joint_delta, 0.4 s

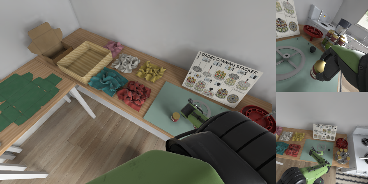R joints -20 34 86 -94 141, 187 -504 94, 0 -16 -99, -70 -70 11, 42, tips 15 16 124, 24 74 125, 6 73 125, -10 42 57. Torso joints 941. Base. Head -25 57. Camera 113 -30 883, 49 -23 -84, -42 -91 0

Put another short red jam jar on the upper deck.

R438563532619410485t501519497i499492499m500491498r500500499 B500500500
